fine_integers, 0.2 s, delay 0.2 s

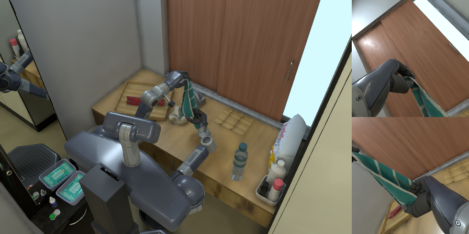R 584 127 1023, 6 99 -13, 100 -6 1, 34, tips 15 22 124, 21 71 125, 4 71 125, -13 72 122, -28 74 109. L 613 169 1218, 83 -14 -54, -53 9 -84, 0, tips 15 -47 121, 22 -57 126, 4 -55 124, -13 -50 122, -27 -53 109. Base. Camera -410 -548 2235, 55 43 -72, 60 -80 -1
58402,12705,102277,-13482,-12796,-11869,3390,1498,2230,12406,2092,7129,12516,427,7111,12521,-1273,7175,12156,-2765,7406,10928,61302,16865,121798,-14933,17678,-9747,0,1544,-4699,12142,2178,-5702,12606,359,-5532,12423,-1255,-5035,12172,-2708,-5316,10937,0,0,0

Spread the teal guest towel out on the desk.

58441,12670,102294,-13489,-12787,-11878,2785,1499,2451,12406,2092,6829,12516,427,6911,12521,-1273,6975,12156,-2765,7106,10928,61313,16862,121803,-14930,17677,-9748,0,1764,-6246,11365,1960,-4191,11974,443,-5139,12212,-1256,-5028,12173,-2714,-5310,10938,-10,19,0
